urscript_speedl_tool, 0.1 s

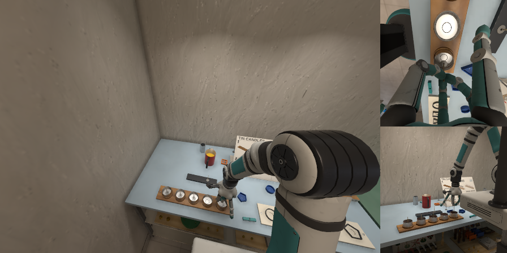R 196 767 346, 0 100 0, 86 0 51, 0, tips 0 -7 132, 95 -31 143, 6 6 132, -6 5 133, -90 -29 145. Base. Camera 1709, 0 59 81, 100 0 0

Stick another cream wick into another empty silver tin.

speedl(in_tool([0.001, 0.001, 0.060, -0.23, -0.14, 0.00]), a=5)
rq_move(255)
set_thumb([0.000, 0.000, 0.000])
set_index([0.000, 0.000, 0.000])
set_middle([0.000, 0.000, 0.000])
set_ring([0.000, 0.000, 0.000])
set_little([0.000, 0.000, 0.000])
set_base([0.000, 0.000, 0.00])
